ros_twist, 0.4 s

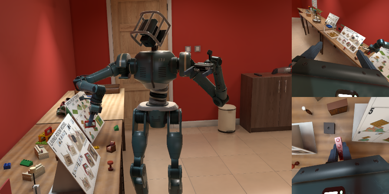R 468 -328 151, 12 -30 -95, -92 -39 1, 15. L 417 281 433, 80 -56 -22, -57 -82 3, 110. Base. Camera 2032 312 672, -96 -18 -22, -18 98 -4

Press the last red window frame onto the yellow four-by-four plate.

right_twist: {linear: {x: 0.031, y: -0.191, z: 0.134}, angular: {x: 0.04, y: 0.03, z: 0.43}}
right_gripper: {position: 0.000}
left_twist: {linear: {x: 0.000, y: 0.000, z: 0.000}, angular: {x: 0.00, y: 0.00, z: 0.00}}
left_gripper: {position: 0.110}
cmd_vel: {linear: {x: 0.000, y: 0.000}, angular: {z: 0.000}}
